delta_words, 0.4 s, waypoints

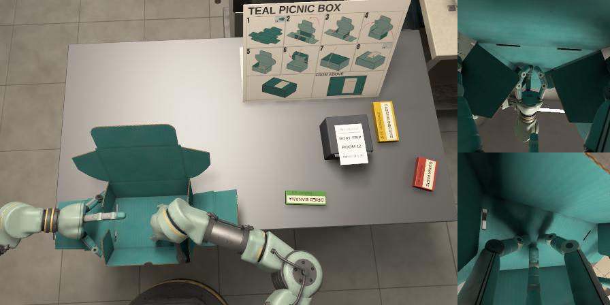R -183 996 53, -31 95 1, -94 -30 17, 14, tips 0 -14 145, 14 8 147, -13 8 146. L -290 949 60, 91 41 1, -24 51 83, 142, tips 0 108 127, 97 -54 128, -91 -53 132. Base. Camera 1016, 0 97 25, 100 0 0

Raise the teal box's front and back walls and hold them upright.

R right 1 down 11 tipaway 0 open 14t500479507i500500499m500500500 L left 7 up 8 away 7 tipnear 3 ccw 1 tipright 4t500495504i491503506m504503504 B500500500
